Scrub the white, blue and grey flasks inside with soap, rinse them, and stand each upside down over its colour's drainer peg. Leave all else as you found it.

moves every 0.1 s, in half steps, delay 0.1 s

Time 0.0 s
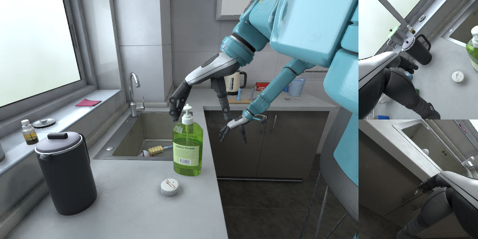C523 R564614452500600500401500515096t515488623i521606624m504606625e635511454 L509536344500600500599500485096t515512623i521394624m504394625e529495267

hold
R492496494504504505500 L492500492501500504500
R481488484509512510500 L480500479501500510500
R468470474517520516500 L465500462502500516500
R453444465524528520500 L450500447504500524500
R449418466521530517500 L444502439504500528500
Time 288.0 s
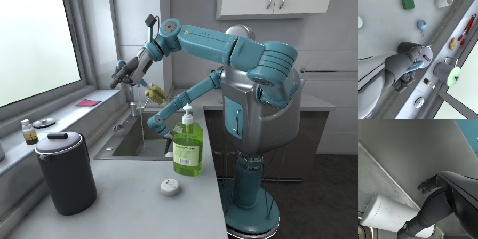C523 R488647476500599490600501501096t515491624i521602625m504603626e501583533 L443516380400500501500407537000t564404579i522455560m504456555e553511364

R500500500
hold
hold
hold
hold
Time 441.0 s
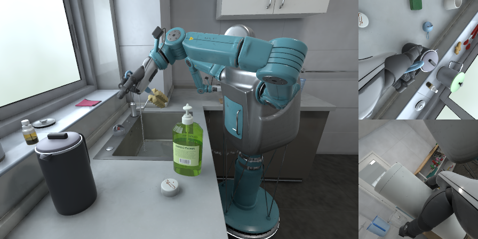C523 R595582617593495536536503407084t515497624i521596625m504596625e520527594 L447522379400500497499405532000t565404579i523456560m505457555e558510362

R497500497
R497500497
R498500499
R486498495
R470494488
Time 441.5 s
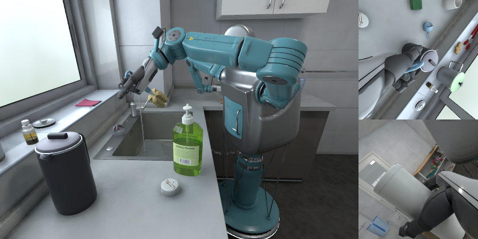C523 R594582616593495536536503407084t515497624i521596625m504596625e520527594 L447522379400500497499405532000t565404579i523456560m505457555e558510362

R455490481
R446486477
R447484479
R453486482
R470492488
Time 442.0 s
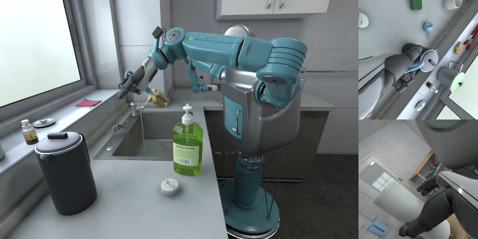C523 R583579612593495536537503407084t515497624i521596625m504596625e516522589 L447522379400500497499405532000t565404579i523456560m505457555e558510362

hold
R498500501
hold
hold
hold
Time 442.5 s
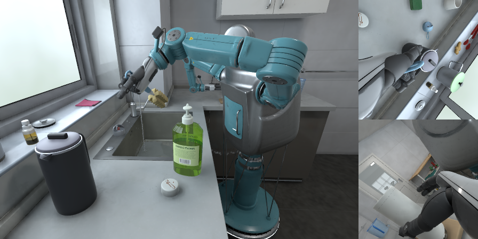C523 R579578610593495536536503407084t515497624i521596625m504596625e515521587 L447522379400500497499405532000t565404579i523456560m505457555e558510362

hold
hold
hold
hold
hold
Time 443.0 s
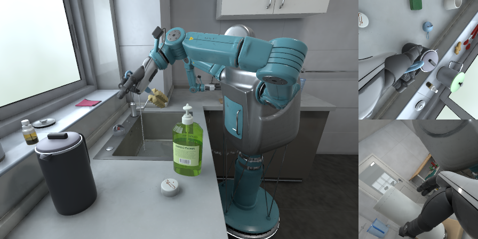C523 R579578610593495536536503407084t515497624i521596625m504596625e515521587 L447522379400500497499405532000t565404579i523456560m505457555e558510362

hold
hold
hold
hold
hold
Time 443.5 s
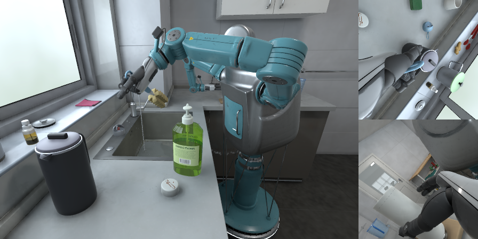C523 R579578610593495536536503407084t515497624i521596625m504596625e515521587 L447522379400500497499405532000t565404579i523456560m505457555e558510362

hold
hold
hold
hold
hold
